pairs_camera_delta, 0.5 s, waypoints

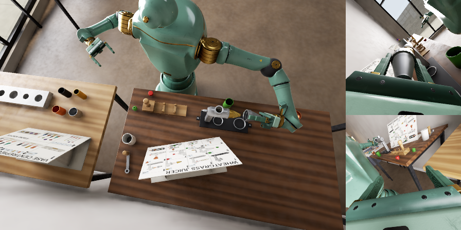R -426 -363 1024, 68 73 -7, -73 68 5, 110. L 371 4 788, -98 -17 2, 5 -22 97, 59. Base. Camera 949, -5 -29 -96

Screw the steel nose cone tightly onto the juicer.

R: position x=-1 y=+0 z=+0 rotation rx=-0.1 ry=+0.1 rz=-0.1 | L: position x=-11 y=+3 z=+11 rotation rx=-0.2 ry=+3.2 rz=-2.2 grip=-10 | base forward=+0 left=+0 turn_left=+0.0
